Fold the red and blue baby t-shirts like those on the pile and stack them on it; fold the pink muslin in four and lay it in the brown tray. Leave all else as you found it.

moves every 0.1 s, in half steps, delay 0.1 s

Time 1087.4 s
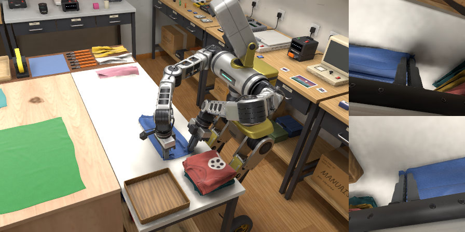C536 R501730489509599504454501589004e504669558 L528729502468593484546501411004e569641454

R498508503503500499500 L497506501
hold
R499510502 L498508499
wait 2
R495498504500500500500 L498496503
R493486507 L499486509
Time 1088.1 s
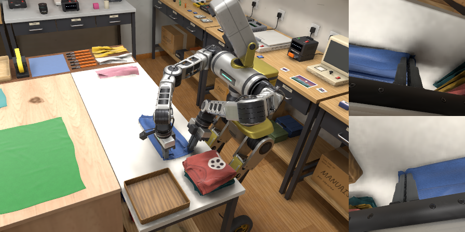C536 R501730489509599504454500589002e504669558 L527729503468593484546501411004e569641454

R491476511498500499500 L499476513498502499495
R490468512 L499468516
R488464516498500499500 L495466518
R488464519498500496500 L491466521498500499500
R488466523496500495500 L489466524
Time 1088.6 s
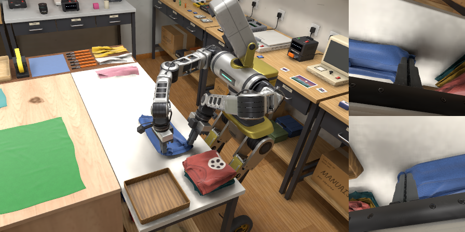C536 R498722493510599503454502589002e499664564 L527722507468594484546500411003e568636457

R485464526495500497500 L488464530497500498500
R485462531493500496500 L486464534496500500500
R482464536494500494500 L483464534494500498500
R479466536494500494500 L481466537495500497500
R480466539493500493500 L480466539495500497500e476474544
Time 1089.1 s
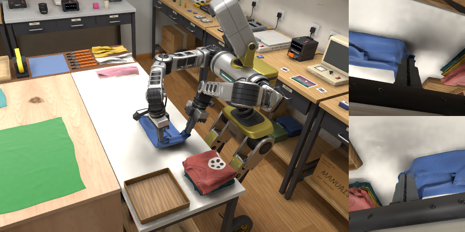C536 R495713500514599498454508589002e492661573 L523713514470593480546496411003e563631464

R479466541491500492500 L480466542495500497500e476474549
R476466544490502494500 L480466546495500497500
R475468546490502494500 L477468547492500497500
R476474549491500492500 L477474547492502497500
R476484549489500491500 L475484546493502496500
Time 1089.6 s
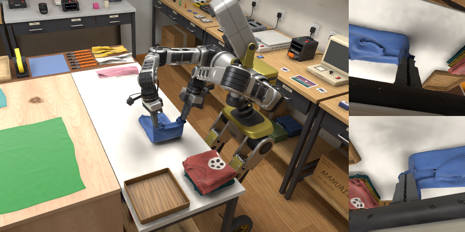C536 R488703513521597488456520588002e484659592 L517703527473593474546489412003e554624480

R474496548488500490500 L475496546493500496500
R474508548486500489500 L474510548492500497500
R474520548484502488500 L476520549492500497500
R475528546483502489500 L475528546492500497500
R476532544483500489500 L476532544492500497500
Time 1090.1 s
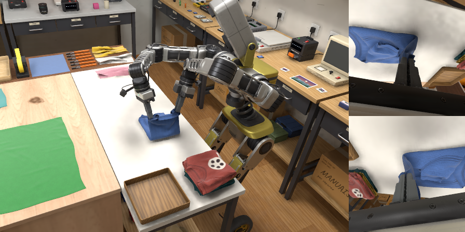C536 R482704524529593477459534585002e481664607 L511704539476592469545482413003e547626493

R479534541484500488500 L479534541493500496500
R481534537484500488500 L481534537493500496500
R483532534484500488500 L481532533495500497500
R485530531485500490500 L483532530497500498500
R486532529487500491500 L485532526497500498500
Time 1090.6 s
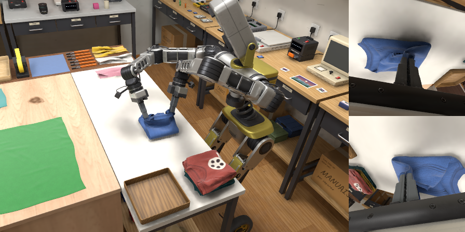C536 R476713536539584462464552578002e482675624 L505713551480590462545474414003e538635510

R487532525487500491500 L487532525497502498500e481544526
R488530523488500490500 L488532523497502498500e479558515
R489530521489500491500 L490532520497500498500e478568512
R491528518490500494500 L492528516497500498500e479580503
R493524515492500495500 L493524515e482588498
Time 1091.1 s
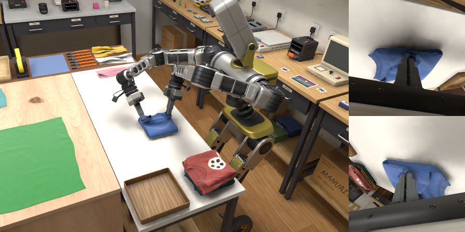C536 R473722543546575453469563571002e485682631 L502722557482589459544470415003e533651514

R497514508 L496516507498500499500e492558495
R499504502498500499500 L499506502e497522501
hold
hold
hold
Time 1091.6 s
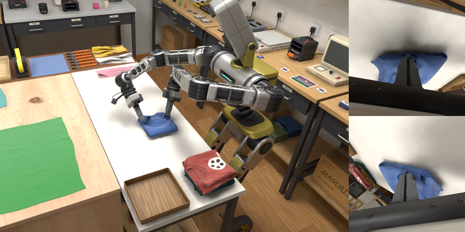C536 R472724544547573451470566569002e485683632 L501725558482589459543469415003e532659514

hold
R500500500502498501510 L500498500502498501510
R499498502503498502500 L500498500503498502509
R499498502505500503500 L499498502506500502500
R501498503508500503504 L498498503506500502505
R500498504508500503500 L498498503505500503500
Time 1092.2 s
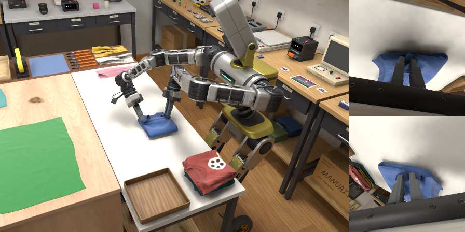C536 R472724544546575453469563571016e485682631 L501724558481590461544472415014e532658513

R500498504508500505500 L497498505507500504500
R497498508513500509500 L495496508509500504500
R497498512518500509503 L494498510509500504500
R495500516522500510500 L491500513508500505500
R493500519521500511500 L490498515510500506503
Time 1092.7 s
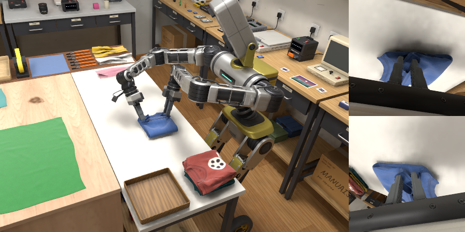C536 R471723547541585465464550579019e483678630 L499724561478592468545481413017e532658511

R494500520520500510500e494474494 L490498515511500505500
R494498520517498506500e496478495 L490498515509500504500
R493496519516498505500 L489496517508500505500
R491496518514500504500 L488494519508500505500
R494494517513500501500 L490492515508500503500
